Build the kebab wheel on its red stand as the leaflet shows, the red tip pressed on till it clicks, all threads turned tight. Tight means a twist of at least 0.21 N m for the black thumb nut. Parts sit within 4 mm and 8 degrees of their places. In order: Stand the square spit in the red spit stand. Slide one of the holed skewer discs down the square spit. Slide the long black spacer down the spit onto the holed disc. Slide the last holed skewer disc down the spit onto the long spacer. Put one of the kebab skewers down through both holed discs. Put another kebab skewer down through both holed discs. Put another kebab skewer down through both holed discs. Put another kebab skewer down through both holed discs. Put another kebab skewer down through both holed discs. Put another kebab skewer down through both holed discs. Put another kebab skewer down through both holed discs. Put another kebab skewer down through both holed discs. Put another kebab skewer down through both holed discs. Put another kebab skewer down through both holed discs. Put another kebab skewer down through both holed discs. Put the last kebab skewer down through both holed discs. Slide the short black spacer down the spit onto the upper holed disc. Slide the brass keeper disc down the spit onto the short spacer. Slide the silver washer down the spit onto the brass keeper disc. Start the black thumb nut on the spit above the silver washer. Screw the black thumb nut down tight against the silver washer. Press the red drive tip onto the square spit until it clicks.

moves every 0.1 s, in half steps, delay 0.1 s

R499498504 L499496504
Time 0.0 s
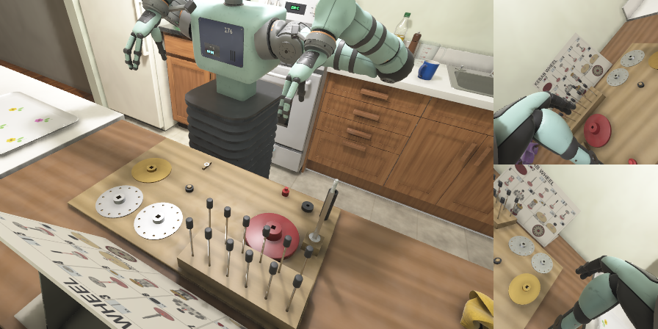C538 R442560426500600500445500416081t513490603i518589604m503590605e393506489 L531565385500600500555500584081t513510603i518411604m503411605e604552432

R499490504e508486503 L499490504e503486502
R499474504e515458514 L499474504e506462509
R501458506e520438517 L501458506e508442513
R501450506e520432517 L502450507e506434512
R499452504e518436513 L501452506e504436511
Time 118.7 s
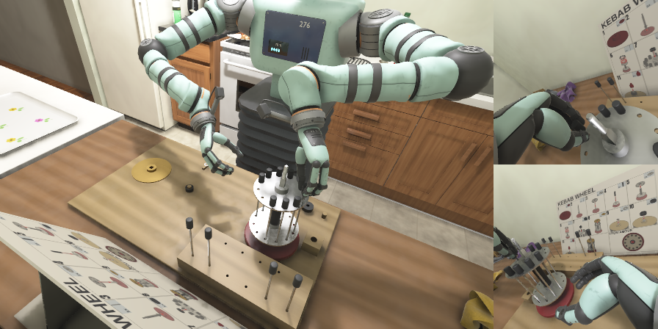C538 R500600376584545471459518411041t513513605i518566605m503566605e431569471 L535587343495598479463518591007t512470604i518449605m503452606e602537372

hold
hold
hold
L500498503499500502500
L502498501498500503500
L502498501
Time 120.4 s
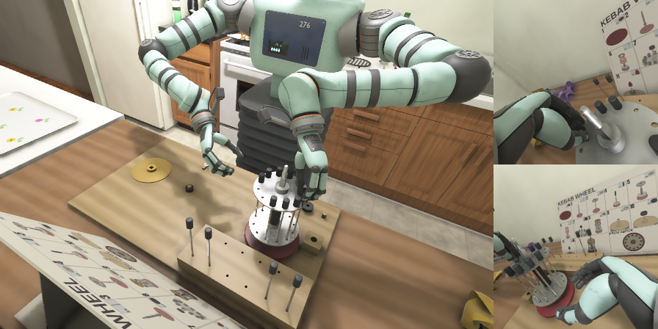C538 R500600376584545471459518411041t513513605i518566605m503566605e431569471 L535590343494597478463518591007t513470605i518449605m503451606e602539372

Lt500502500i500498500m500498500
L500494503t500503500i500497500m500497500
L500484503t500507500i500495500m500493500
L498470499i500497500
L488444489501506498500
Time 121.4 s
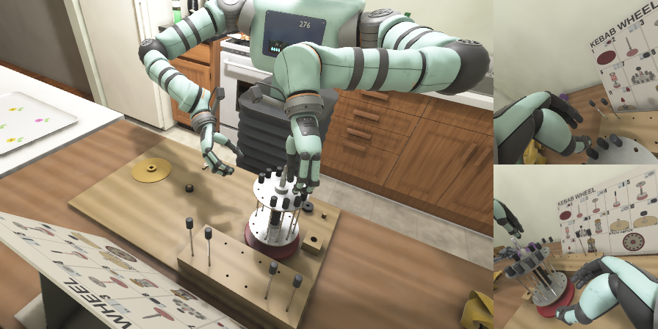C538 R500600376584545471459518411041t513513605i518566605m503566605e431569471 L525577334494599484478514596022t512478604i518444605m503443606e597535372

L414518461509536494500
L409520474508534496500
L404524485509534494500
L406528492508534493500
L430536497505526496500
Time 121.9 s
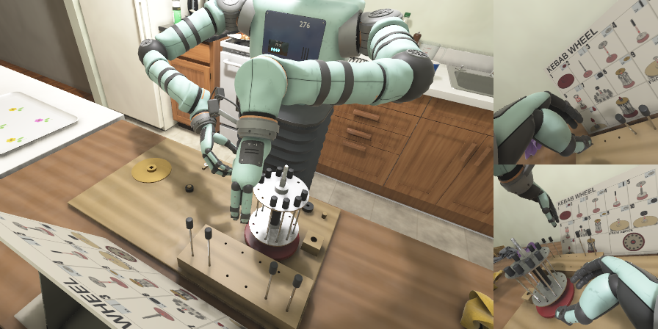C538 R500600376584545471459518411041t513513605i518566605m503566605e431569471 L501583324498600497510503599022t512478604i517444605m503443606e575541374

L460540500503516500500
R503496502 L484532501
L499522502
hold
hold
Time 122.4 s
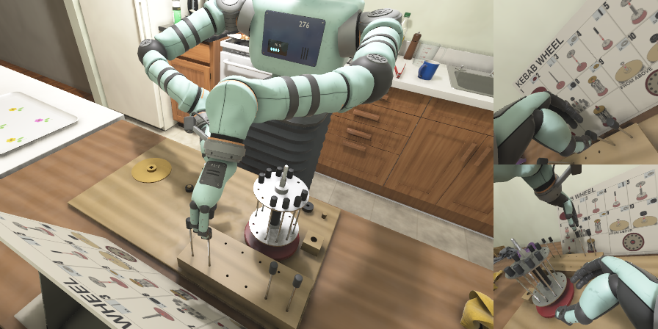C538 R500600376584545471459518411041t513513605i518566605m503566605e431569471 L490592323500600500524500597022t512478604i517444605m503443606e564545379

hold
L500498503
hold
L502504504t500495500i500505500m500506499
L502514504
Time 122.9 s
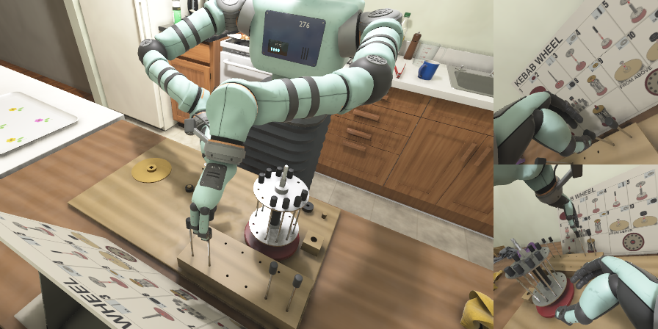C538 R500600376584545471459518411041t513513605i518566605m503566605e431569471 L490592323500600500524500597022t512478604i517444605m503443606e563545379

L502518504t500495500i500505500m500506500
L503516502t500496500i500506500m500505500
L503510502t500496500i500505500m500505500
L503502502498500499500t500496500i500506500m500505500
L503498502t500499500i500503500m500501500
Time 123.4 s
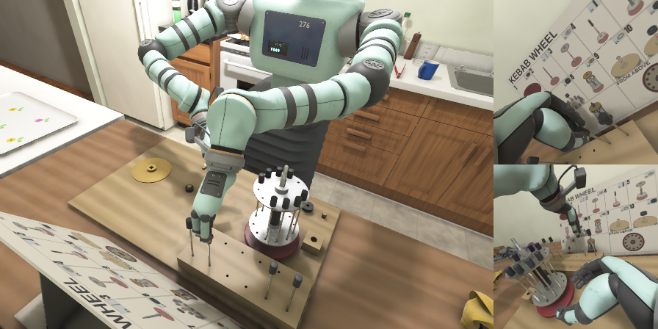C538 R500600376584545471459518411041t513513605i518566605m503566605e431569471 L490597323500600500524500597008t513472605i517451606m503451605e563548379

Lt500497499i500502499
hold
hold
L502490501m500501499
L503474502
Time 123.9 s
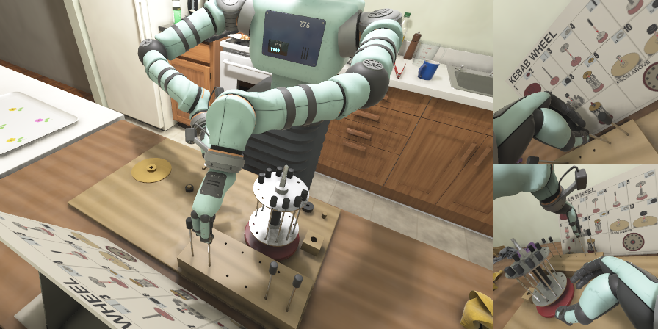C538 R500600376584545471459518411041t513513605i518566605m503566605e431569471 L490597323500600499524500597007t512472605i518453606m503451606e563548379

L502454504
L502438504
L512424507500502500500
L530412513
L547406518500504500500e556454479
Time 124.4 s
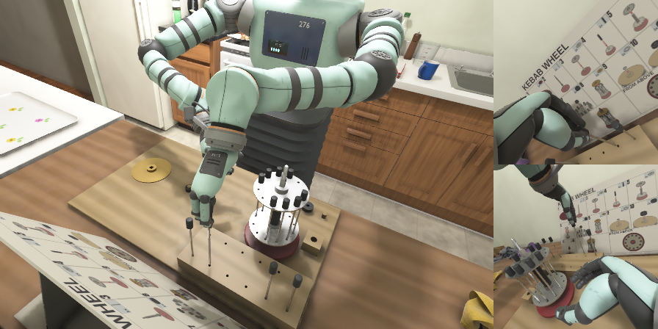C538 R500600376584545471459518411041t513513605i518566605m503566605e431569471 L490584324500600499524501597007t512472605i518453605m503451605e565542378

L560406520500506500500
L568410523503506500500
L568410523501506498500
L568416529501506498500
L570422537501508498500
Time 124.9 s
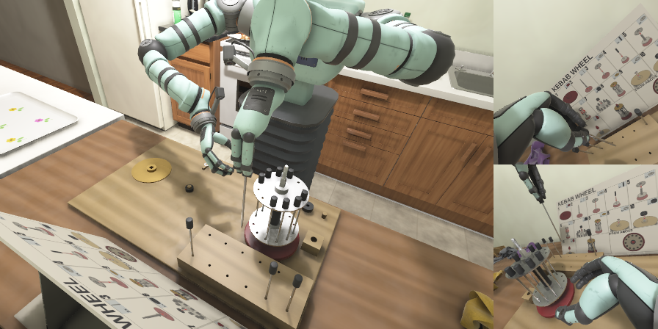C538 R500600376584545471459518411041t513513605i518566605m503566605e431570471 L506560328500600499529501596007t512472605i518453605m503451605e584530373

L573442553501508498500
L575468569501508498500
L573492580501510498500
L568510586503510500500
L555524574503508500500
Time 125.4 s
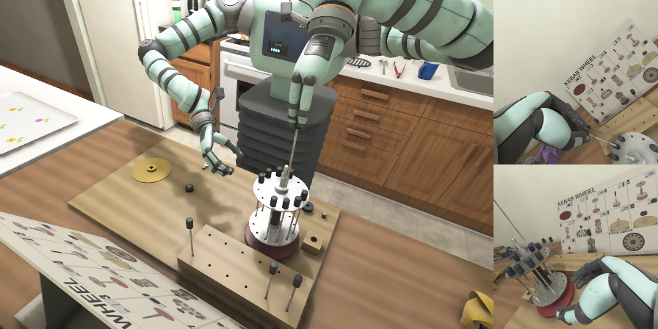C538 R500600376584545471459518411041t513513605i518566605m503566605e431570471 L525548343500600498536502593007t512472605i518453605m503451605e606523374

L534534551
L518532529504502498500
L506522512
hold
L500500503
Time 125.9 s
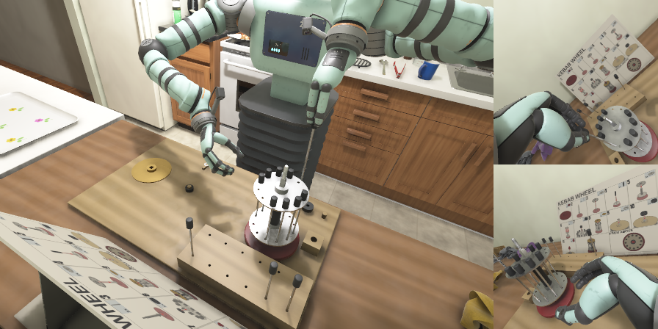C538 R500600376584545471459518411041t513513605i518566605m503566605e431569471 L534556354500600499540501592007t512472605i518453605m503451605e618524376

hold
hold
hold
L499502502503500500500
L497506500506500502500
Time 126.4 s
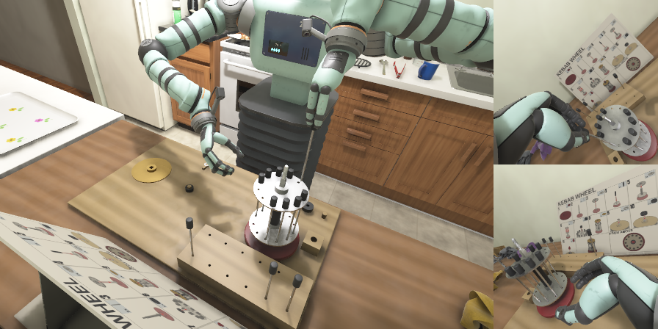C538 R500600376584545471459518411041t513513605i518566605m503566605e431570471 L534556355501600500540500592007t512472605i518453605m503451605e618524376

L497512500504500501500
L499514502
L500508503
hold
hold
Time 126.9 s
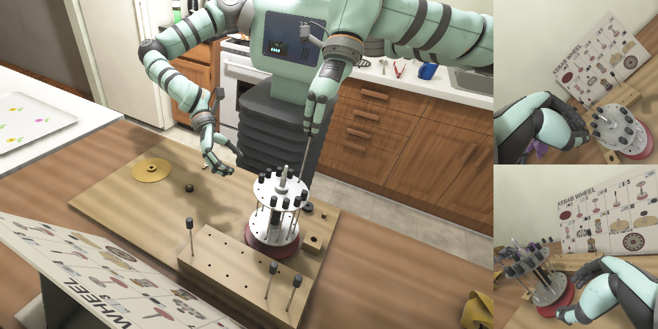C538 R500600376584545471459518411041t513513605i518566605m503566605e431570471 L534560354500600502540498592007t512472605i518453605m503451605e618526376

L500528503
L502560501502500501500
L500578500
L500586500
L500578503
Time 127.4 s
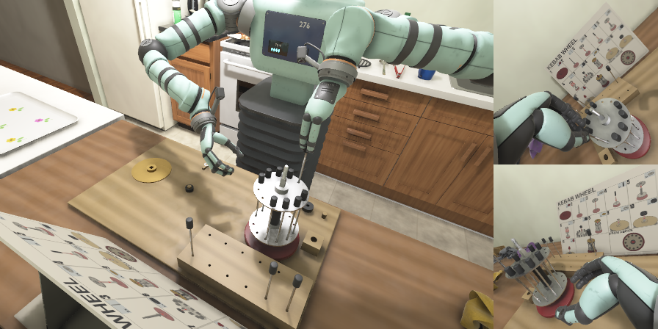C538 R500600376584545471459518411041t513513605i518566605m503566605e431569471 L534571354500600503540497592007t512472605i518452605m503451605e618532376

L499558504
L500530503
hold
hold
hold
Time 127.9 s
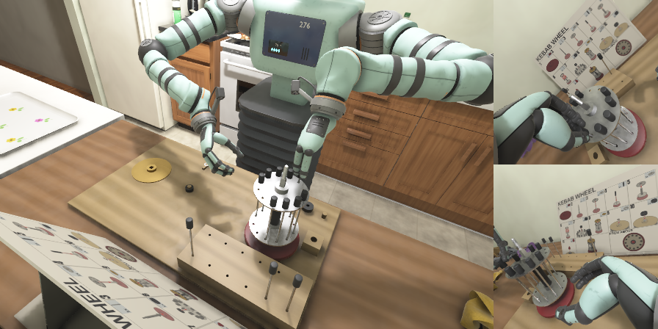C538 R500600376584545471459518411041t513513605i518566605m503566605e431569471 L534585354500600503540497592007t512472605i518453605m503451605e619540376

L500514503
L500528503
L500518503
hold
hold
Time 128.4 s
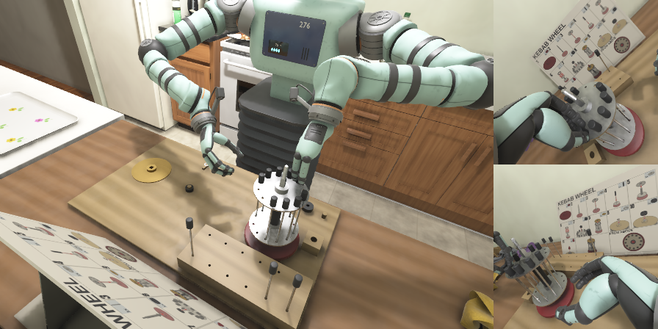C538 R500600376584545471459518411041t513513605i518566605m503566605e431570471 L534589354500600503540497592007t512472605i518453605m503451605e619542376

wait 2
L500498503
Lt500499500i500501500m500501500
Lt500501500i500499500m500499500
L499498502t500502500i500498500m500498500
Lt500502500i500498500m500497500
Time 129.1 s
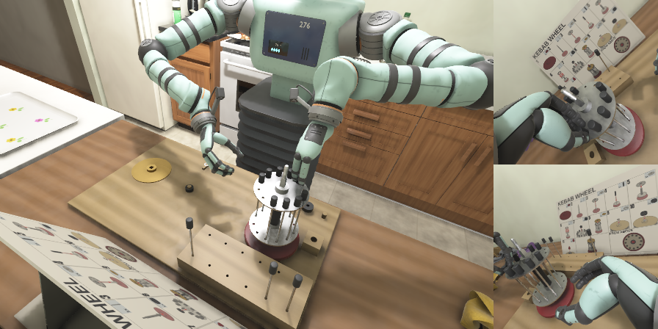C538 R500600376584545471459518411041t513513605i518566605m503566605e431569471 L534589354500600503540497592008t512472605i518452606m503451605e619542376

L500496503t500503500i500497500m500497500
L500484503t500506500i500493500m500494500
L500472497t500504500i500493500
L490466470497502500500
L479466439497504500500
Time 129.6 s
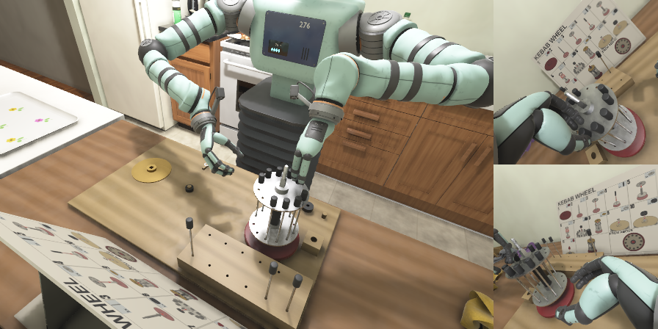C538 R500600376584545471459518411041t513513605i518566605m503566605e431569471 L534587354500600503540497592020t512477605i518445606m503445605e619541376

L470480417498506499500
L467496405497506500500
L464504398496506502500
L464508398496506502500
L466508399494506501500
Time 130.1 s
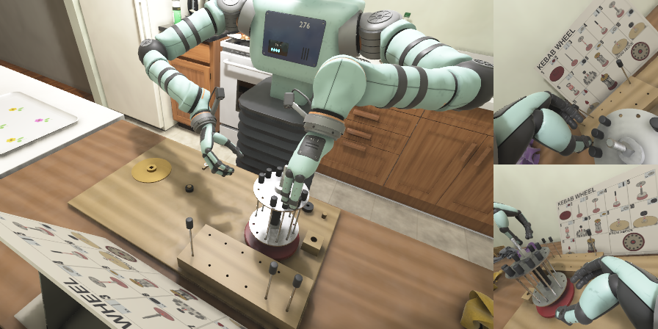C538 R500600376584545471459518411041t513513605i518566605m503566605e431570471 L526583331500600502545498589022t512478605i518443606m503443605e608543373

L469510404
L476522429496504499500
L484532458
L494528481
L501520496
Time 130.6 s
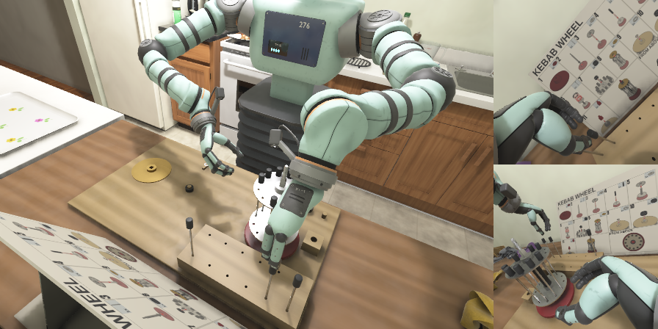C538 R500600376584545471459518411041t513513605i518566605m503566605e431570471 L518589309501600500548499588022t512478605i518443606m503443605e590547372

hold
L502500504499500502500
hold
hold
L499510504t501495500i500504500m501503500
